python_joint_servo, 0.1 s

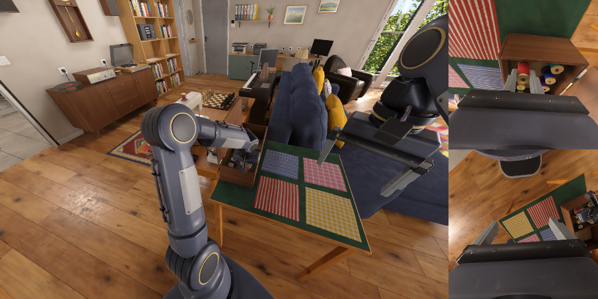R joints -57 30 -17 51 -7 113 39, 377 10 437, 0 0 -100, 0 100 0, 110. L joints 10 15 1 106 -38 41 37, 483 342 140, 32 14 -94, -41 91 0, 25. Torso joints 403. Base. Head 44 40. Camera 33 60 686, 55 53 -65, 70 -72 0
right.servo_j([-0.992, 0.520, -0.299, 0.892, -0.126, 1.978, 0.676])
right.gripper.move(0.110)
left.servo_j([0.176, 0.263, 0.024, 1.849, -0.666, 0.714, 0.652])
left.gripper.move(0.025)
torso.move(0.403)
base.move(0.000, 0.000, 0.000)
head.move(0.769, 0.706)

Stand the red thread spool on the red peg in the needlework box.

left.servo_j([0.176, 0.274, 0.018, 1.857, -0.676, 0.696, 0.663])
left.gripper.move(0.021)
